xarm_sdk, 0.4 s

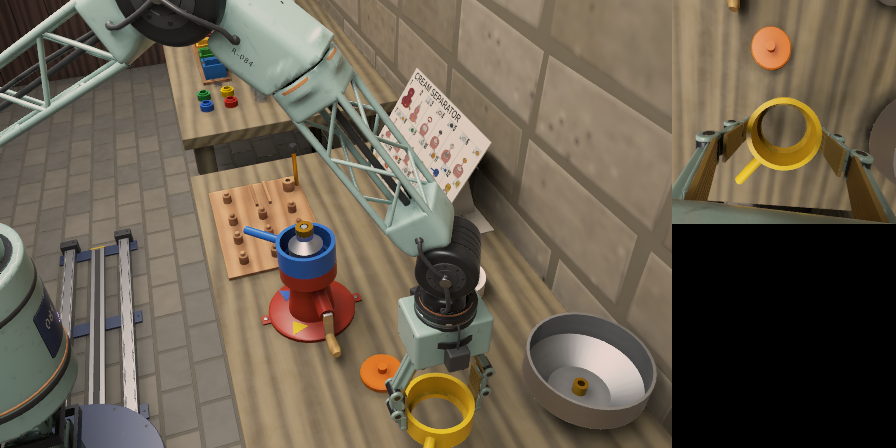R 789 -428 82, 1 -1 -100, 100 -3 2, 117. Camera 487 -977 974, 20 76 -62, 96 -28 -4
arm.set_servo_cartesian([789.1, -428.4, 82.2, 179.1, 0.5, 88.2])
arm.set_gripper_position(567)

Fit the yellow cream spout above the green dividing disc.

arm.set_servo_cartesian([761.5, -350.8, 144.9, 180.2, 0.0, 87.4])
arm.set_gripper_position(550)
